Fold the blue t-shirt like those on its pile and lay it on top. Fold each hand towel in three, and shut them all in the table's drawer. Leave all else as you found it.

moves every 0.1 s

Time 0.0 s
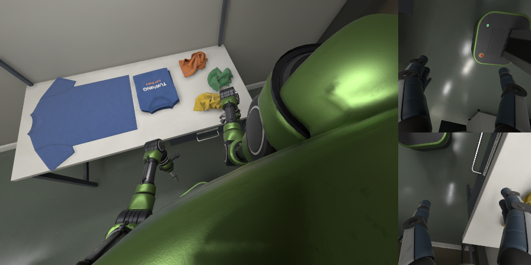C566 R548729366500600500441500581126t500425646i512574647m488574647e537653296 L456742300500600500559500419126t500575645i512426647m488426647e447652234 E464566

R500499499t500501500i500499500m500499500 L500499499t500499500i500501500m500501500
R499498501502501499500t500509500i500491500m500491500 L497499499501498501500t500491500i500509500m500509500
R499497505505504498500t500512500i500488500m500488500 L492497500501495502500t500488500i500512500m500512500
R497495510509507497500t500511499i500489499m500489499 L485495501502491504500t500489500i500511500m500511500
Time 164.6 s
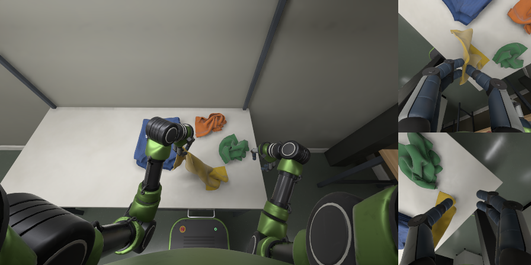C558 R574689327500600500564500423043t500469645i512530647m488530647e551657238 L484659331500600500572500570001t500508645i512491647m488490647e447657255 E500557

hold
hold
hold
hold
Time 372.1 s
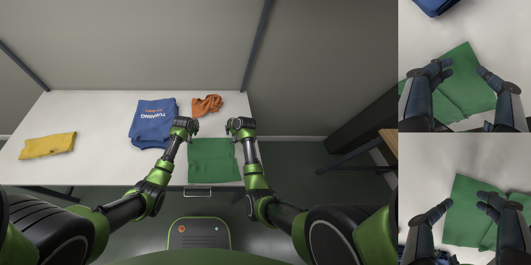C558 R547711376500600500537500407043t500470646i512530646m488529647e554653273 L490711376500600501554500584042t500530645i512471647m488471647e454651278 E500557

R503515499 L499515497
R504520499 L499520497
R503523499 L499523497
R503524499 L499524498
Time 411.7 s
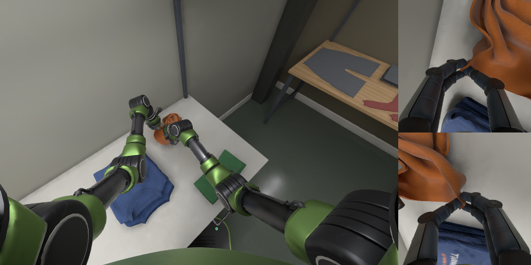C558 R462704368492599509584512448000t500487644i512501645m488500646e529646282 L431704392478594526584532456000t500505646i512495647m488496647e438639300 E500557

R525462509503497499500 L509463503505488494500
R526463509504497499500 L510463503504487493500
R527464510504497499500 L511464502503487492500
R527465510504498499500 L511465503503487492500
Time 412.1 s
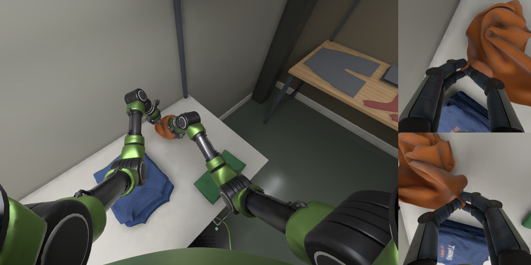C558 R471692371492599513586513451000t500487644i512501645m488500646e533647281 L434692394482594528592526471000t500505645i512495647m488496647e438641297 E500557

R528465512504498498500 L512465502503488493500
R528466512504498498500 L513466502503489494500
R528466513503498498500 L514466502503490494500
R527466513503498499500 L514466502503490494500
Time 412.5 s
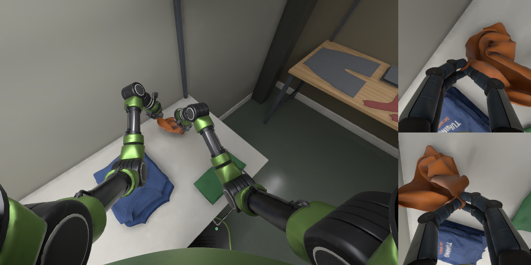C558 R480681376494598517588513454000t500487644i512501645m488500646e536647282 L439681395486595529597520484000t500505645i512495647m488496647e439641297 E500557

R527465513503498499500 L515465502503490494500
R527465513503498499500 L516465502503490494500
R527465513503498498500 L516465501503490494500
R526465513503498498500 L517465501503490494500
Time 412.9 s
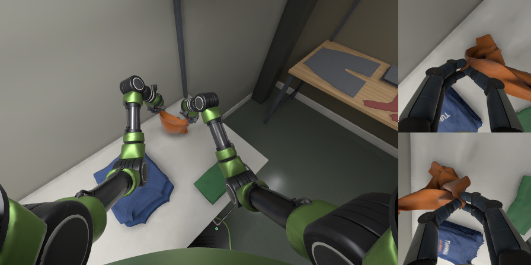C558 R489669381495598520589514457000t500487644i512501645m488500645e538646285 L444669396489595531599513496000t500505645i512495647m488496647e439641297 E500557

R525464512503498499500 L517464501502491494500
R524463512503499499500 L517463502501491495500
R524463512502499498500 L518462502500492495500
R524463512502499498500 L519463502500493495500
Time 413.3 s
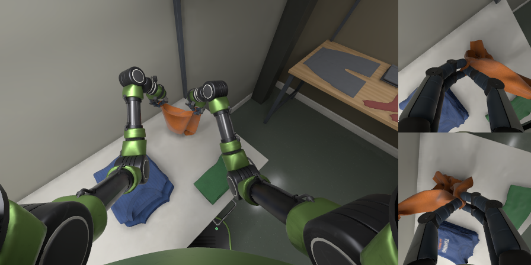C558 R497657385496597523590514458000t500487644i512501645m488500645e539644290 L449657397491595531600507506000t500505645i512495647m488496647e441640300 E500557

R524462512 L519463502500493495500
R524463512502499499500 L518463501500493496500
R523462511502499498500 L519462501500494496500
R523462511 L519461502500494496500
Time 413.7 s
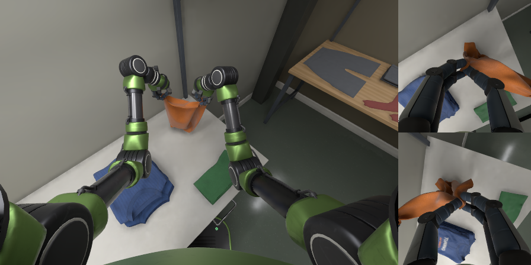C558 R505644389497597525591513460000t500487644i512501645m488500645e540640297 L456644397494595530599502514000t500505645i512495647m488496647e443637304 E500557

R523462511501499498500 L519462502500494496500
R523462511501499499500 L519462502500494496500
R523462511502499499500 L520462502500494496500
R523461511502499499500 L521461502500494496500
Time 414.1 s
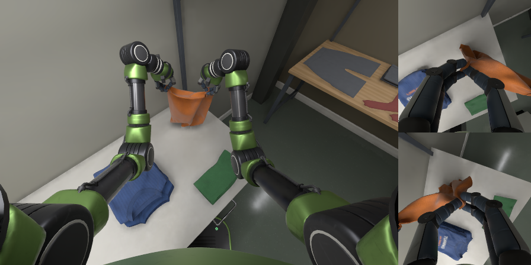C558 R513632393498596527591512461000t500487644i512501645m488500645e542635304 L462632398496596529598497521000t500505645i512495647m488496647e445632309 E500557

R523461510502499498500 L521461502500494496500
R522461510 L521461502500494496500
R522461510501499498500 L520461502500494496500
R521462510501499499500 L520462502500494496500
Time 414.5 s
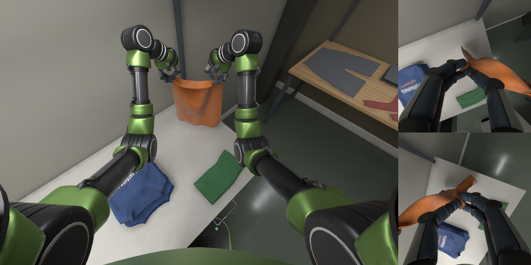C558 R520619397500596528592511462000t500487644i512501645m488500645e545628312 L469619400499596529596493528000t500505645i512495647m488496647e448626315 E500557

R518467508501499499500 L518468501501495497500
R514475506 L514474501501496498500
R509485503 L508484500
R504492500 L503492499500499499500
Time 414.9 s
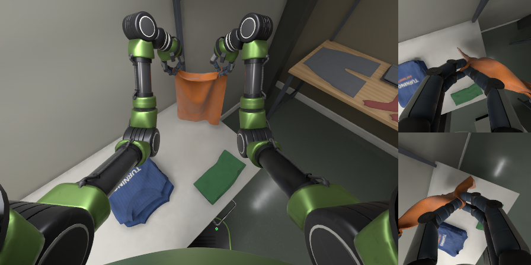C558 R524611400500596529592511463000t500487644i512501645m488500645e546622317 L473611400499596529594491532000t500505645i512495647m488496647e451621318 E500557

R501497499501500500500
hold
L500499499
hold
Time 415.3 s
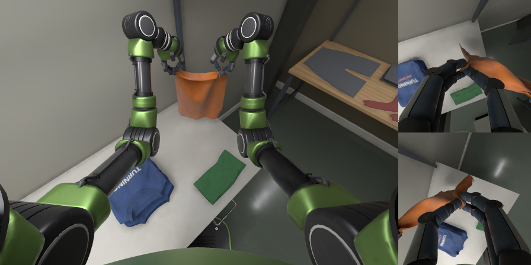C558 R525611400500596529592511463000t500487644i512501645m488500645e547622317 L474611400500596529594490532000t500505645i512495647m488496647e451621318 E500557

hold
hold
hold
hold
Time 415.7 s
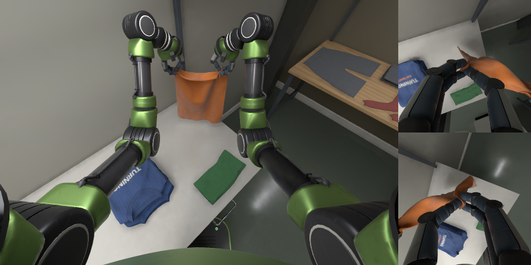C558 R525611400500596529592511463000t500487644i512501645m488500645e547622317 L474611400500596529594490532000t500505645i512495647m488496647e451621318 E500557

hold
hold
hold
hold
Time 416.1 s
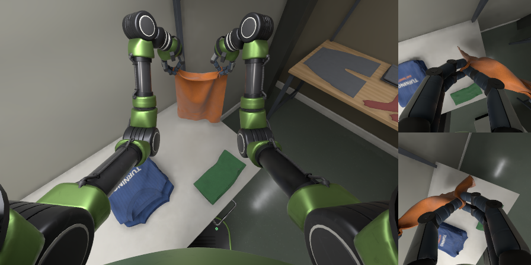C558 R525611400500596529592511463000t500487644i512501645m488500645e547622317 L474611400500596529594490532000t500505645i512495647m488496647e451621318 E500557

hold
hold
hold
hold
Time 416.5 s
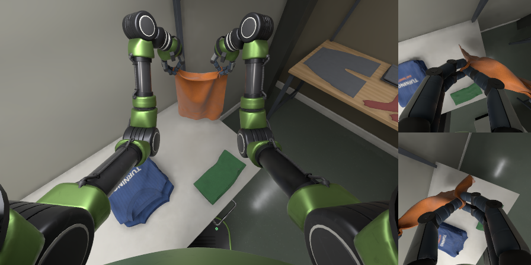C558 R525611400500596529592511463000t500487644i512501645m488500645e547622317 L474611400500596529594490532000t500505645i512495647m488496647e451621318 E500557

hold
hold
hold
hold
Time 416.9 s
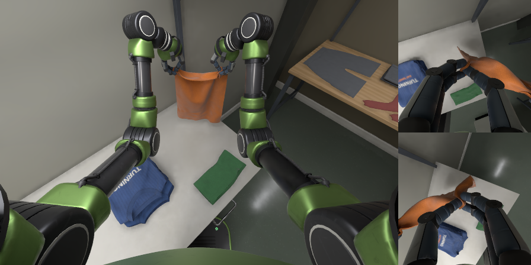C558 R525611400500596529592511463000t500487644i512501645m488500645e547622317 L474611400500596529594490532000t500505645i512495647m488496647e451621318 E500557

hold
hold
hold
hold
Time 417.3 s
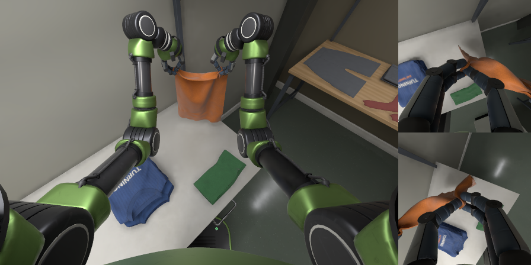C558 R525611400500596529592511463000t500487644i512501645m488500645e547622317 L474611400500596529594490532000t500505645i512495647m488496647e451621318 E500557

hold
hold
hold
hold
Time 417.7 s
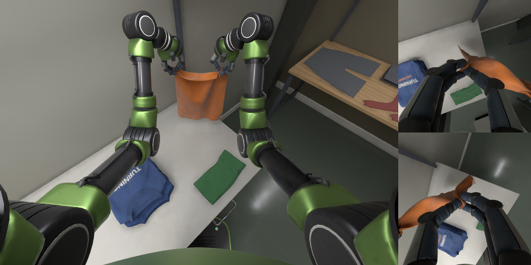C558 R525611400500596529592511463000t500487644i512501645m488500645e547622317 L474611400500596529594490532000t500505645i512495647m488496647e451621318 E500557

B501498503
B503492512
B506485524
B509477536
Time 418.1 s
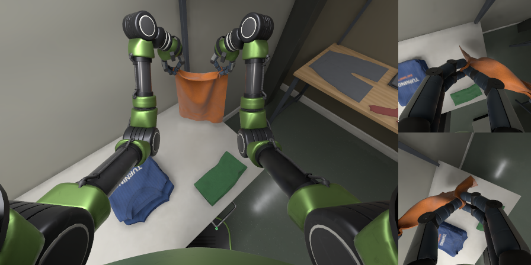C558 R525611400500596530592511463000t500487644i512501645m488500645e548622317 L474610401500596529594490532000t500505645i512495647m488496647e452621319 E500557

B513470546
B516464556
Rt500526486 B518459565
B520455571
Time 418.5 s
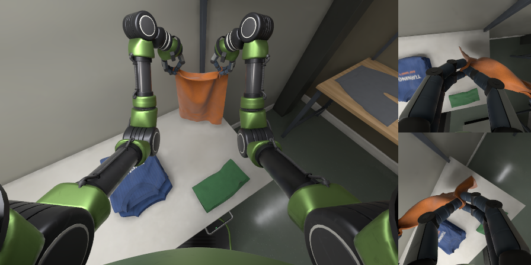C558 R525611400500596529592511463000t500487644i512501645m488500645e547622315 L474611401500596529594490532000t500505645i512495647m488497647e451621319 E500557

B522453576
B523451579
B523451579
B523451578
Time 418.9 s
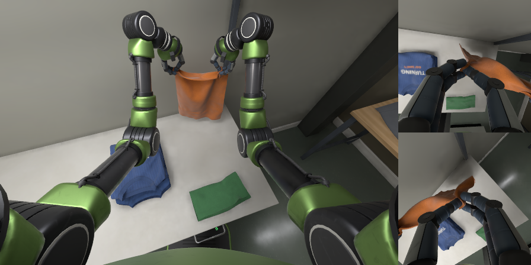C558 R525611400500596529592511463000t500487644i512501645m488500645e547622315 L473611401500596529594490532000t500505645i512495647m488497647e451621319 E500557

B522453575
B520456570
B518461563
B515466554
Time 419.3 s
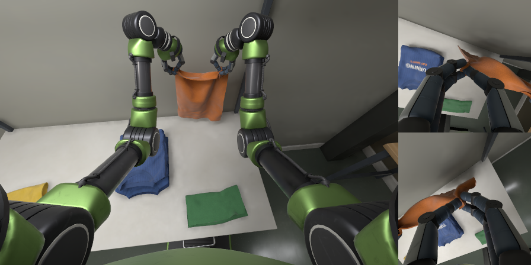C558 R524611400500596529592511463000t500487644i512501645m488500645e546622315 L473611400500596529594490532000t500505645i512495647m488497647e450621319 E500557

B512472544
B509479534
B505487522
B502494510
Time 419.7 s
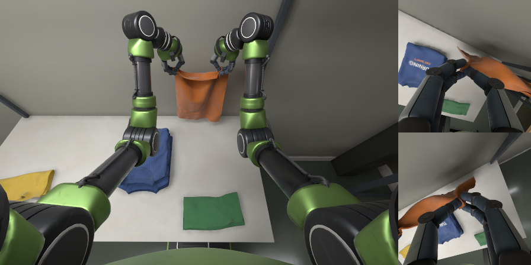C558 R524611399500596529592511463000t500487644i512501645m488500645e546622316 L473611400500596529594490532000t500504645i512495647m488497647e450621318 E500557

hold
hold
hold
hold
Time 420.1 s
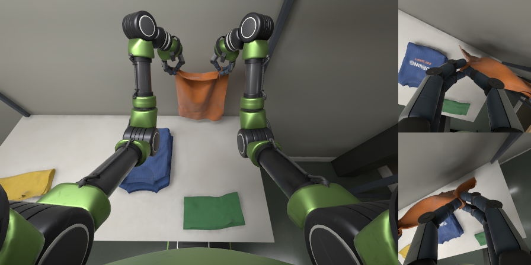C558 R525611400500596529592511463000t500487644i512501645m488500645e547622317 L474610400500596529594490532000t500504645i512495647m488497647e452621319 E500557

hold
R501499499
hold
hold
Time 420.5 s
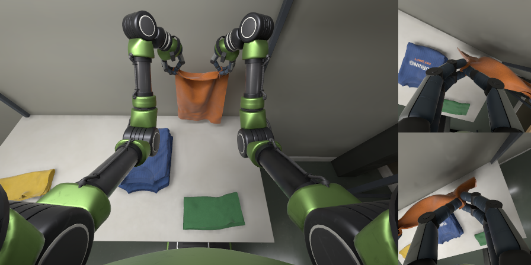C558 R525611400500596529592511463000t500487644i512501645m488500645e547622317 L474611400500596529594490532000t500504645i512495647m488497647e451621318 E500557

hold
hold
hold
hold
